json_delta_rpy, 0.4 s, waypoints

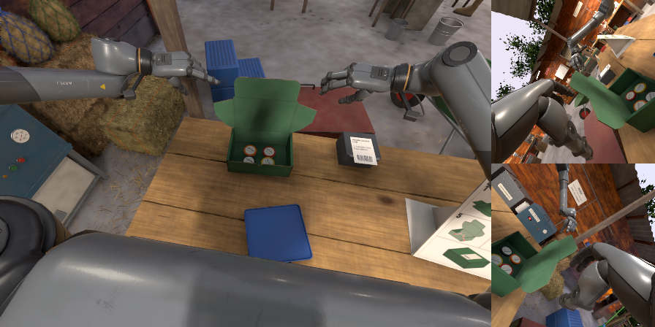R 612 -176 261, 37 45 -82, -2 88 47, 58, tips 17 9 123, 27 84 125, 6 84 124, -13 40 67. L 592 225 263, 41 -40 -82, -8 88 -47, 71, tips 17 13 122, 29 -105 124, 6 -44 76, -13 -40 67. Base. Head 9 59. Camera 117 10 634, 51 8 -86, 15 -99 0

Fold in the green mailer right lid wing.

{"right": {"position": {"x": 0.0, "y": -0.1, "z": -0.1}, "grip": 0.68, "thumb": {"thumb_x": -0.1, "thumb_y": -19.1, "thumb_z": -0.5}, "index": {"index_x": 1.3, "index_y": 17.4, "index_z": 0.1}, "middle": {"middle_x": 0.0, "middle_y": -37.5, "middle_z": -35.8}, "ring": {"ring_x": -0.2, "ring_y": 0.4, "ring_z": -0.4}}, "left": {"position": {"x": 0.0, "y": -0.1, "z": 0.0}, "thumb": {"thumb_x": 0.2, "thumb_y": -0.3, "thumb_z": 0.2}, "index": {"index_x": 0.1, "index_y": 0.3, "index_z": 0.0}, "middle": {"middle_x": 0.0, "middle_y": 0.2, "middle_z": 0.3}, "ring": {"ring_x": 0.1, "ring_y": -0.3, "ring_z": 0.6}}}
